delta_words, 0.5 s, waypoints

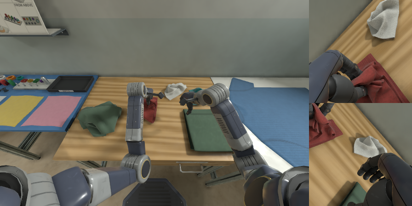R 171 483 383, 0 100 0, -25 0 97, 55, tips 15 12 124, 21 82 125, 4 82 125, -13 82 122, -28 84 109. L -32 519 460, 1 100 3, -23 3 -97, 2, tips 12 -37 125, 22 -54 126, 5 -55 126, -13 -48 122, -28 -49 110. Base. Head 0 49. Camera 726, 0 75 66, 100 0 0

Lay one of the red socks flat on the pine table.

R left 1 cw 1 open 1t500500500i500500500m500500500r499500500l500500500 L right 4 down 42 away 28 ccw 5 close 2t508461480i497522489m500512494r500501500l500500500 B500500500 E500500
